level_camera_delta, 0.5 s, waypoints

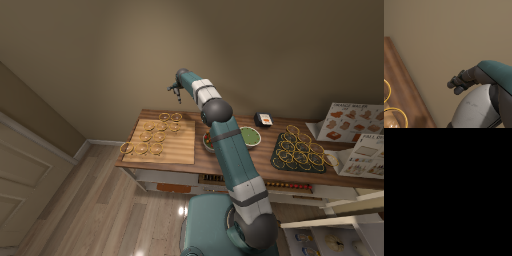R -99 547 733, -1 100 0, -34 0 94, 96, tips 15 -9 124, 21 103 125, 4 104 126. Base. Camera 858, 0 77 64, 100 0 0

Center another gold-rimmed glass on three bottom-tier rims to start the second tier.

R474666503500496500500t499499500i500501500m500501500 B500500500
